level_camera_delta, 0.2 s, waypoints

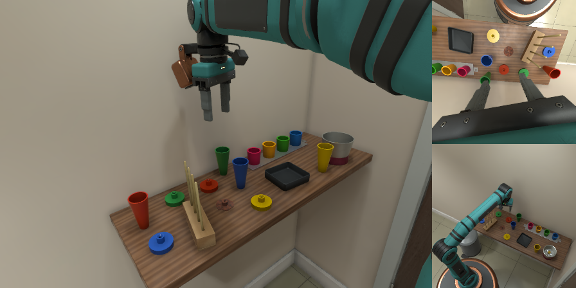R -9 198 614, 1 100 0, -58 0 -82, 64. Base. Camera 458, -2 42 91, 100 6 0

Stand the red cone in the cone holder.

R443531469500482501500 B500500500
